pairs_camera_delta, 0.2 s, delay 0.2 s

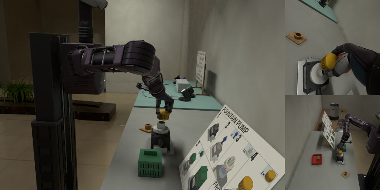R 94 86 1031, -2 97 23, 72 -15 68, 47, tips 13 10 104, 20 69 106, 5 70 105, -8 35 47, -18 35 43. Base. Camera 473, 3 -97 -23

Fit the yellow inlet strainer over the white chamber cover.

position x=-9 y=+6 z=-17 rotation rx=+0.0 ry=-4.4 rz=-0.4 grip=-15 thumb thumb_x=+0 thumb_y=+12 thumb_z=-2 index index_x=-1 index_y=-5 index_z=+0 middle middle_x=+0 middle_y=-7 middle_z=-1 ring ring_x=+0 ring_y=+0 ring_z=+0 little little_x=+0 little_y=+0 little_z=+0
